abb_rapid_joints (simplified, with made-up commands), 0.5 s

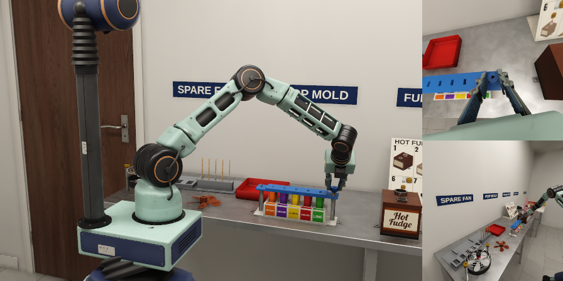R joints 36 49 -28 81 -104 -59 -108, 563 -435 145, 66 11 -74, 17 -99 0, 27. Torso joints 336. Base. Camera -976 -534 615, 92 34 -20, 35 -94 0
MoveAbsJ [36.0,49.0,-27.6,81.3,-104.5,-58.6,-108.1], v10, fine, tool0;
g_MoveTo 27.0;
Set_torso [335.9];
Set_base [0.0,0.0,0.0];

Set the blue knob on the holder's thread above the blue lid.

MoveAbsJ [36.2,49.9,-27.1,81.5,-103.7,-58.1,-109.1], v20, fine, tool0;
g_MoveTo 21.7;
